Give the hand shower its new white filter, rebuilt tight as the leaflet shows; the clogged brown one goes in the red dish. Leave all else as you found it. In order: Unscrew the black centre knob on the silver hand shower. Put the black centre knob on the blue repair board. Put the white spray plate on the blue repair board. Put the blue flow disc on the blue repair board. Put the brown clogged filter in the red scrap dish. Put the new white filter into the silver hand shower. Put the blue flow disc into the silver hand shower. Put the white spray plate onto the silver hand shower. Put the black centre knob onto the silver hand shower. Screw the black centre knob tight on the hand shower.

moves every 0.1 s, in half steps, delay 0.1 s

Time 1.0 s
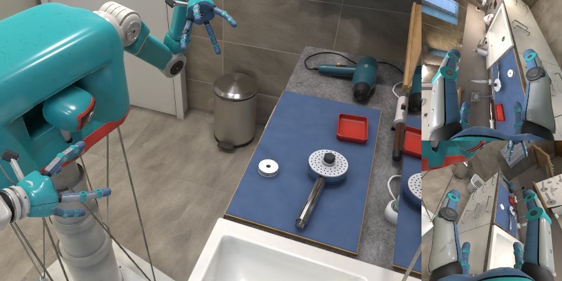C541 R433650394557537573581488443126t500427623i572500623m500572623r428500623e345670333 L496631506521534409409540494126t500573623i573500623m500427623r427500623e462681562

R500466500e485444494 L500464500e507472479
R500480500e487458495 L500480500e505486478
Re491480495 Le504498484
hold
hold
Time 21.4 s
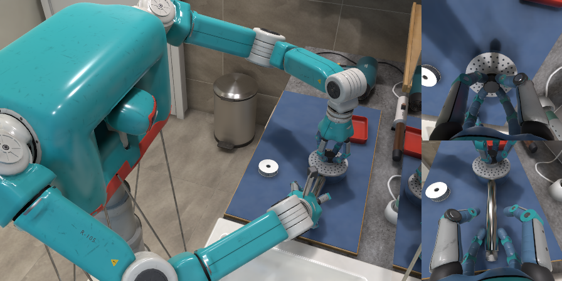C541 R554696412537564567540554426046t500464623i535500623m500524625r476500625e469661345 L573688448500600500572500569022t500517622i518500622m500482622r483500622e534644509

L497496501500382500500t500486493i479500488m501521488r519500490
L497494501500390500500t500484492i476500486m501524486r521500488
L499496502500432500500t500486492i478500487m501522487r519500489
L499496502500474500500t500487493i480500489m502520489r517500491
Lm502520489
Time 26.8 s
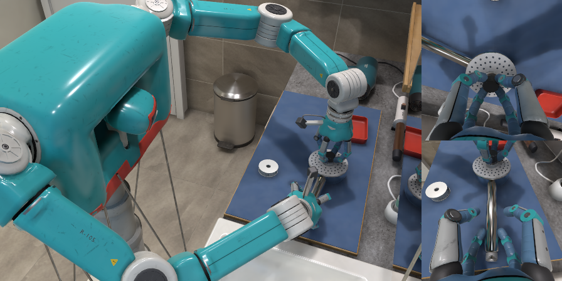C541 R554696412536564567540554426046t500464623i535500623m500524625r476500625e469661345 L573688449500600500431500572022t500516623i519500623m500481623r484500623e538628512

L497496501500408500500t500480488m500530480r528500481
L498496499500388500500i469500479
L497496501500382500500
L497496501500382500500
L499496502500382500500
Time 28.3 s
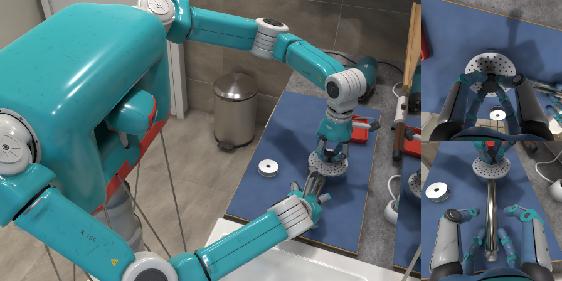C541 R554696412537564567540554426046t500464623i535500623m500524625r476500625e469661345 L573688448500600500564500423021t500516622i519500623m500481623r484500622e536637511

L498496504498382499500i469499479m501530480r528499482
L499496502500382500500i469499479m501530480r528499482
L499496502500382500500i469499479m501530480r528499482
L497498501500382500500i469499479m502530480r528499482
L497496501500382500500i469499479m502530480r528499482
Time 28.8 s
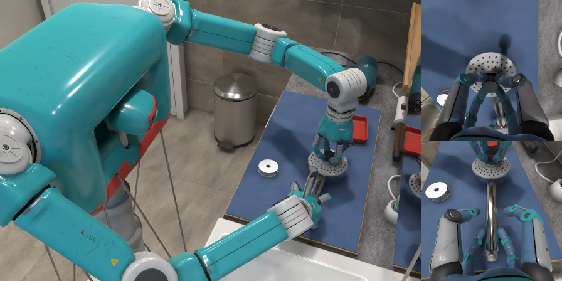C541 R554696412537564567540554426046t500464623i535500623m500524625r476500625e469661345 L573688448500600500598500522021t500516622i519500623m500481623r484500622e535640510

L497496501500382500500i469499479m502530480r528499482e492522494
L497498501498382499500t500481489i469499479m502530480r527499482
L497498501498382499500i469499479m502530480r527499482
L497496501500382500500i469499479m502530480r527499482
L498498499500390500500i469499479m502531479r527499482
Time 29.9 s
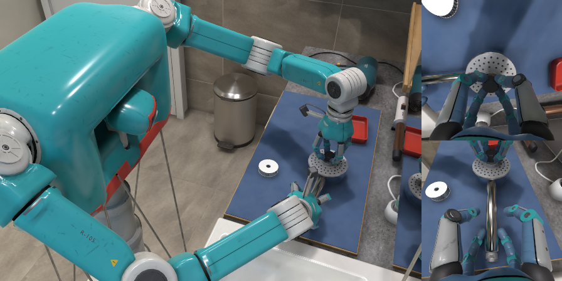C541 R554696412536565567540554426046t500464623i535500623m500524625r476500625e469661344 L573688448500600500484500599021t500516622i519500623m500481623r484500622e532648507

Lt500501500i501500500m500499500r499500500
Lt500502500i502500500m500498500r498500500
Lt500503499i503500499m500497499r497500499
Lt500503499i504500499m500496499r497500499
L498496499500508500500t500507500i506500500m500494500r492500500
L498496499500548500500i504500501m500496501r493500501e502496501
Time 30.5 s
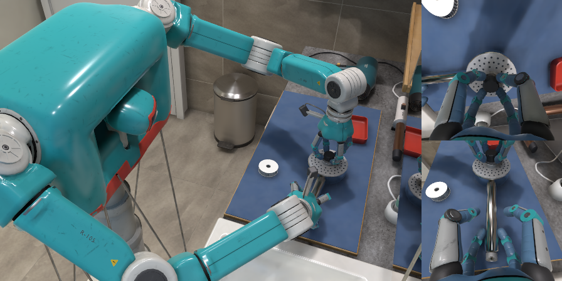C541 R554696412536564567540554426046t500464623i535500623m500524625r476500625e469661345 L573688448500600500484500599030t500520622i523500623m500477622r480500622e533648507

L499496502500592500500r495500501
L499496502500614500500i501500500
L500496500498618499500
L497498501498618499500
L497496501500618500500
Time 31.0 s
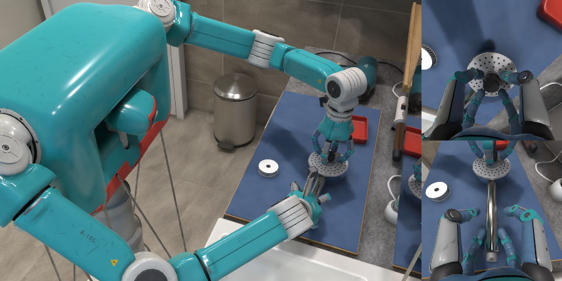C541 R554696412536564567540554426046t500464623i535500623m500524625r476500625e469661345 L573688448500600500567500574039t500526623i526500623m500474623r474500623e534644509

L497496501501618498500
L498496499501618498500
L500496500500618500500
L499496502500618500500e503490504
L497498501500618500500
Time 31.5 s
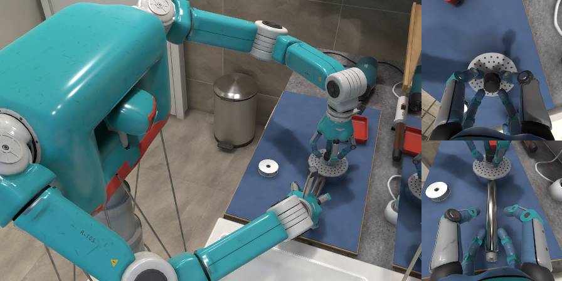C541 R554696412536564567540554426046t500464623i535500623m500524625r476500625e469661345 L573687448500600500597500475039t500526623i526500623m500474623r474500623e536639511

L497498501500618500500
L499496502500618500500
L499496502500618500500
L498496499498618499500
L498498499498618499500
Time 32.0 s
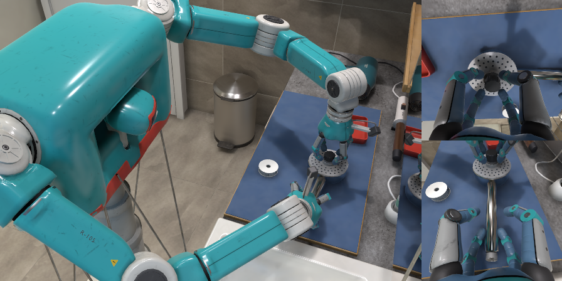C541 R554696412536564567540554426046t500464623i535500623m500524625r476500625e469661345 L573687448500600500522500402039t500526623i526500623m500474623r474500623e537635512

L497496501501618498500
L499496502501618498500
L497496501500618500500
L497496501500618500500
L498496499500618500500
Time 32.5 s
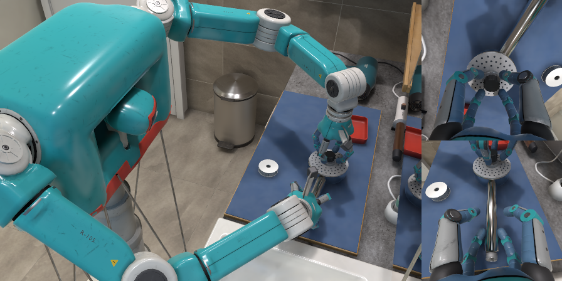C541 R554696412536564567540554426046t500464623i535500623m500524625r476500625e469661345 L573687448500600500423500436039t500526623i526500623m500474623r474500623e538631512

L500498500500618500500
L499498502500618500500e500498500
L499496502501618498500
L497496501501618498500
L498496499500610500500
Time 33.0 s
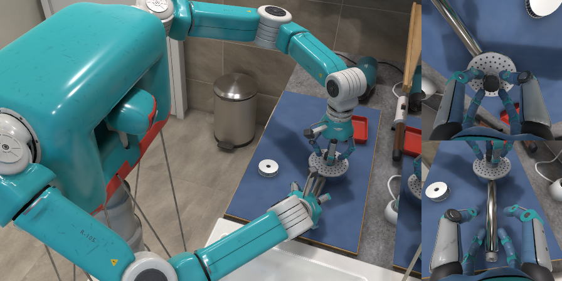C541 R554696412536564567540554426046t500464623i535500623m500524625r476500625e469661345 L573687448500600500408500539039t500526623i526500623m500474623r474500623e538629512

L498498499500568500500
L497498501500526500500
hold
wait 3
L499498502
hold
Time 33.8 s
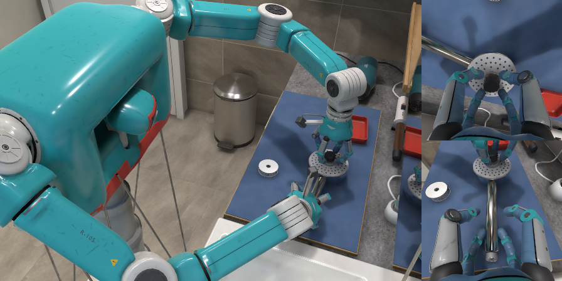C541 R554696412536564567540554426046t500464623i535500623m500524625r476500625e469661345 L573687448500600500432500573039t500526623i526500623m500474623r474500623e538628512

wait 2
L500498500t500492500i492500500m500509500r509500500
L502500501t500489500i488500500m500513500r512500500
Lt500489500i488500500r512500500
Lt500498499i495500498m500505498r505500498
Lt500491494i485500491m500515490r514500491
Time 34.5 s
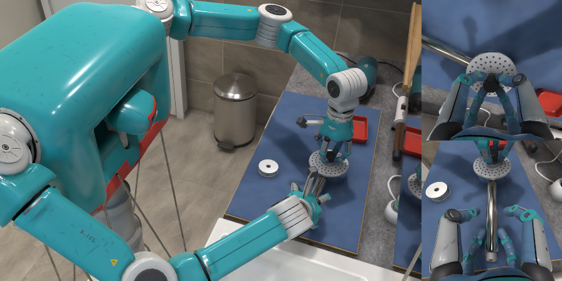C541 R554696412537564567540554426046t500464623i535500623m500524625r476500625e469661345 L574688448500600500432500573024t500518624i520500625m500481625r482500624e538628512

Lt500483489i474500483m500526482r524500483
Lt500486492i478500487m500521487r520500488
L497494501500492500500i479500488m500520489r518500490
L497494501500452500500
L500496500500408500500
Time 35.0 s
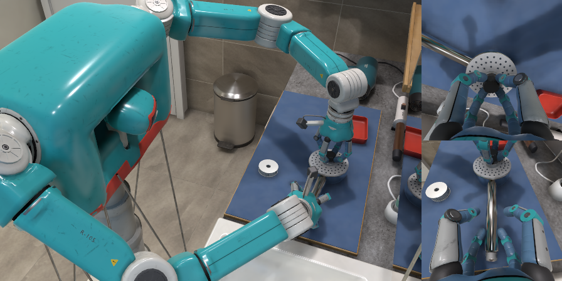C541 R554696412537564567540554426046t500464623i535500623m500524625r476500625e469661345 L574688448500600500427500568022t500518622i519500622m500483622r484500622e538628512

L500496500500386500500
L497494501500382500500
L497494501500382500500
L499494502500382500500e497512501
L499496502500382500500
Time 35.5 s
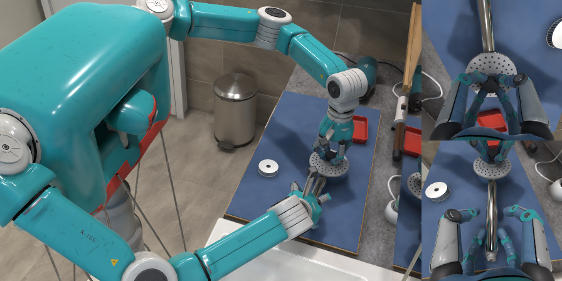C541 R554696412537564567540554426046t500464623i535500623m500524625r476500625e469661345 L574688448500600500404500471022t500518622i519500622m500483622r484500622e538630512

L499496502501382498500
L499494502501382498500t500486492i478501488m501521488r519501489
L497494501500382500500t500483490i475501485m501523486r522501486
L497496501500380500500t500481489i473501483m501526484r525501484e495520497
L499496502500380500500i472501482m501527483r526501483
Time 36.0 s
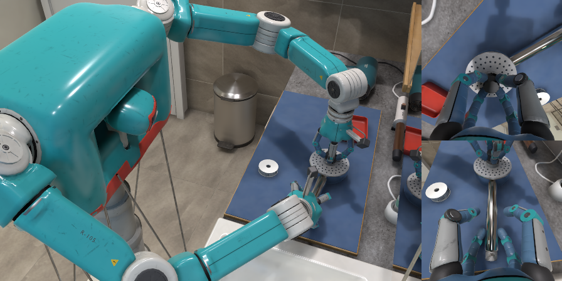C541 R554696412537564567540554426046t500464623i535500623m500524625r476500625e469661345 L574688448500600500482500402022t500518622i519500622m500483622r484500622e537633512

L499496502500382500500t500483491i475501485m501524486r523501486
L499494502500382500500t500486492i479501488m501520488r519501489
L499494502501382498500t500484491i476501486m501523486r522501487
L499496502501382498500t500482489i473501483m501526484r525501484
L499496502500382500500t500481489i472501482m501527483r526501483
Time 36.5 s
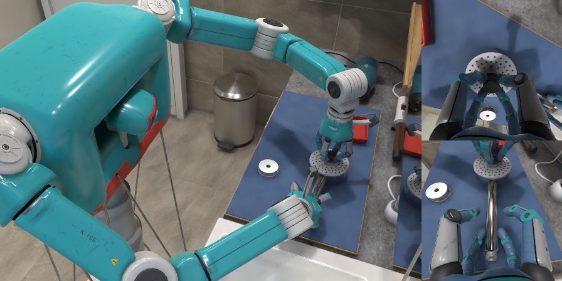C541 R554696412537564567540554426046t500464623i535500623m500524625r476500625e469661345 L574688448500600500579500439022t500518622i518500622m500483622r484500622e536637511

L499494502500382500500i472501482m501527483r526501483
L499494502500382500500t500481489i472501482m501527482r526501483
L499494502500382500500e493522496
L498496504500382500500
L499496502501382498500
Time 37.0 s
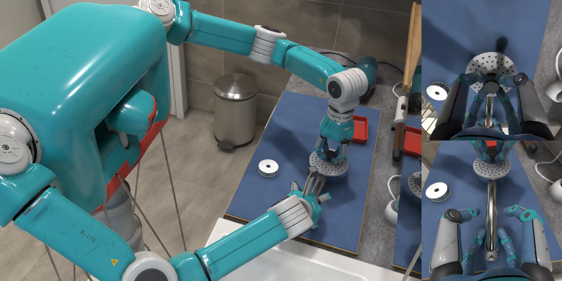C541 R554696412537564567540554426046t500464623i535500623m500524625r476500625e469661345 L574688448500600500591500542021t500517622i518500622m500483622r484500622e535641510

L499494502501382498500
L497496501500382500500
L497496501500382500500
L497494501500390500500
L499496502500430500500t500487493i479501488m501520489r519501490
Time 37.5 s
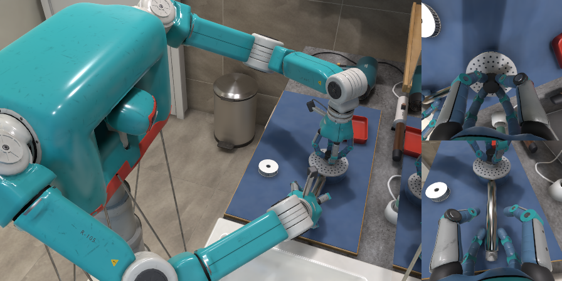C541 R554696412537564567540554426046t500464623i535500623m500524625r476500625e469661345 L574688448500600500505500600021t500517622i518500622m500483622r484500622e533646508

L499496502500474500500i480501489m501519490r518501490
Lt500485491i477501486m501522487r520501488
Lt500483490i474501484m501525485r523501486
Lt500486492i479501488m501521488r519501489
L497494501t500495498i492500497m500507497r507500497
Lt500501500i501500500m500499500r499500500
L500494500t500502500i502500500m500498500r498500500
Lt500503500i503500500m500497500r497500500
